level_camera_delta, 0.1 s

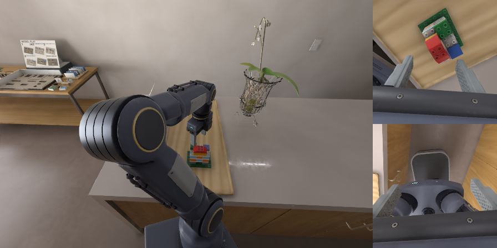R 405 237 -62, 0 100 0, 24 0 -97, 110. L 53 474 406, 0 100 0, 62 0 78, 66. Base. Head 76 44. Camera 681, 0 70 72, 100 0 0

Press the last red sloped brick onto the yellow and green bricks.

R500500500500500500500 L500475499500534500500 B500500500
